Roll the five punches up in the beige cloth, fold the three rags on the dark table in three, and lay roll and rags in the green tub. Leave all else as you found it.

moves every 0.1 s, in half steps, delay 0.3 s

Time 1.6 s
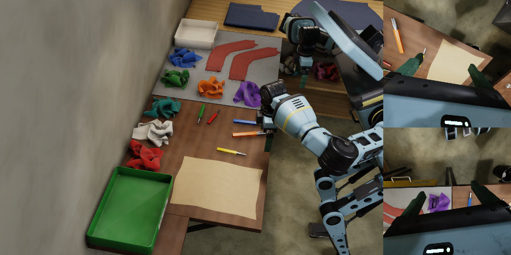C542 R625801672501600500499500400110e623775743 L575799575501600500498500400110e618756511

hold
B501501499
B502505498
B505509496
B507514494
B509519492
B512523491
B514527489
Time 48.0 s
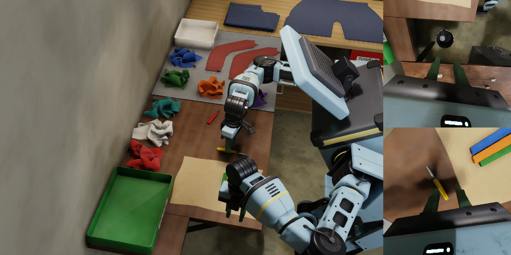C542 R547834598500600500457500410035e584784666 L541806490500600500593500463032e591767433

R501546522500490500500
R502542515
R501532506
R501518502
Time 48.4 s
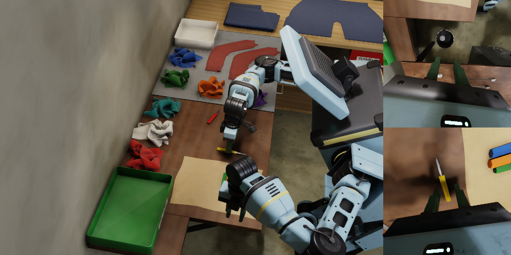C542 R547842603499600500473500404035e586787670 L541806490500600500593500463032e591767433

hold
R500500500
hold
R500500500500500500496
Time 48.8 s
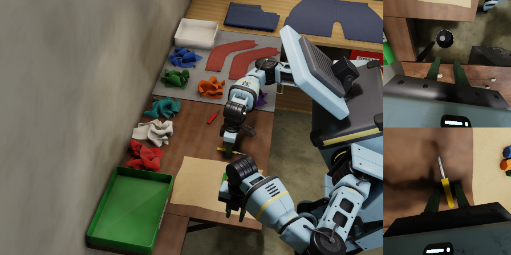C542 R548846604499600500473500404035e587789670 L541806490500600500593500463032e591767433

hold
R500500500500500500496
R500500500500500500496
R500500500500500500496
R500500500500500500496
R500500500500500500496
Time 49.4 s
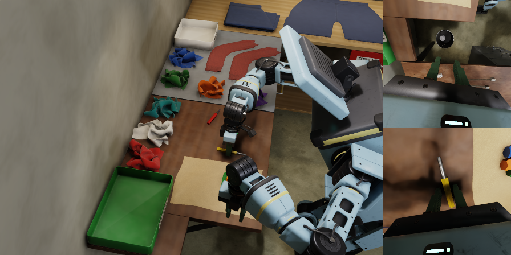C542 R548846604499600500473500404029e587789670 L541806490500600500593500463032e591767433

R500500500500500500496
R500500500500500500496
R500500500500500500496
R500500500500500500496
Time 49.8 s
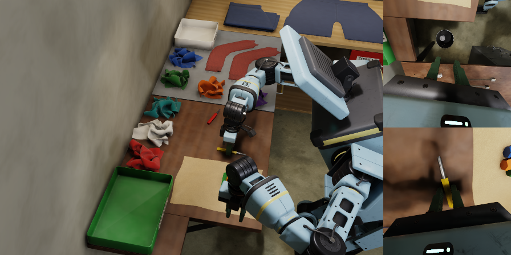C542 R548846604499600500473500404021e587789670 L541806490500600500593500463032e591767433

hold
R500500500500500500496
R500500500500500500505
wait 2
R499480498
R499460494500502500500
R497452488500512500500
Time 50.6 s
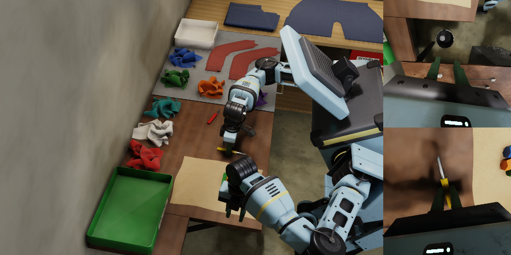C542 R548846604499600500473500404015e587789670 L541806490500600500593500463032e591767433

R500458484500524500500
R499464482500530500500
R498470480500534500500
R497474479499536498500
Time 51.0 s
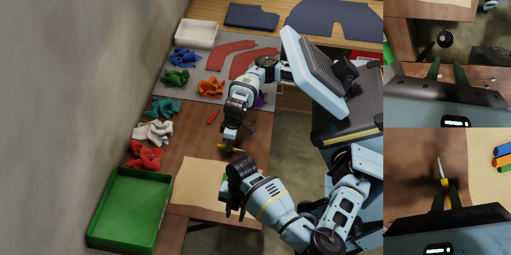C542 R547840603499600500469500405015e586786670 L541806490500600500593500463032e591767433

R496478477497534499500
R495480475500534500500
R496480473500534500500
R496482470500534500500
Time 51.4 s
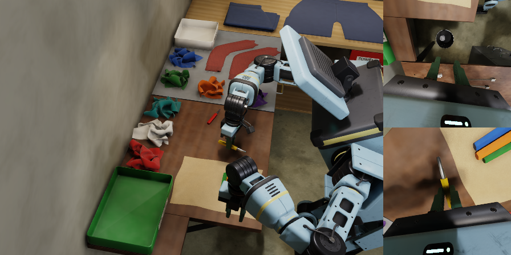C542 R547833598500600500447500415015e584784666 L541806490500600500593500463032e591767433

R496486470498534501500
R496488470500534500500
R496488470500534500500
R497490467500534500500
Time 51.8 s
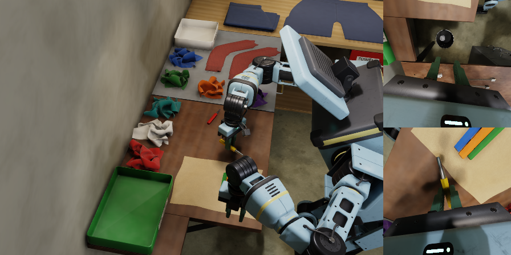C542 R546829593500600500427500432015e581782661 L541806490500600500593500463032e591767433

R494494466498536501500
R494496466498536501500
R494498466500534500500
R495498468500534500500
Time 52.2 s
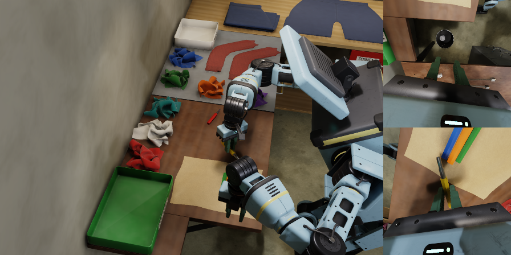C542 R545827585500600500410500455015e578781653 L541806490500600500593500463032e591767433

R495500468500534500500
R495502468498534501500
R495506468498534501500
R496508470500534500500
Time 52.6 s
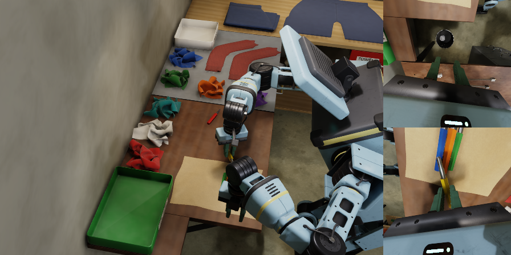C542 R544826578500600500402500481015e576781646 L541806490500600500593500463032e591767433

R496510470500534500500
R496516465500530500500
R496524461500522500500
R494538462500512500500
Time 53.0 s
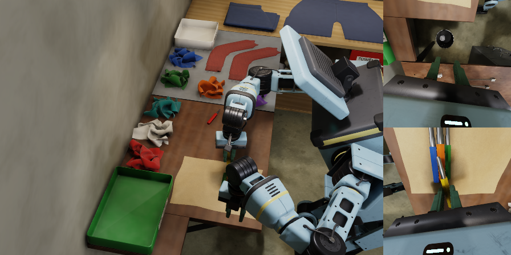C542 R543828571500600500400500506015e575782640 L541806490500600500593500463032e591767433

R492544467498504501500
R495542480
R499532491
R501518497
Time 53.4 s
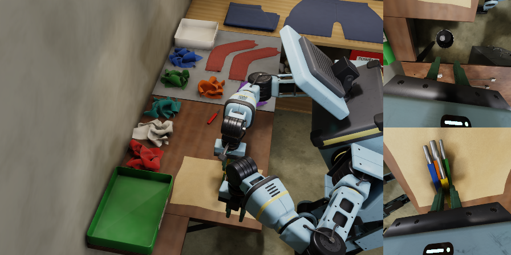C542 R542833564500600500402500520015e575784633 L541806490500600500593500463032e591767433

hold
hold
hold
R498500501
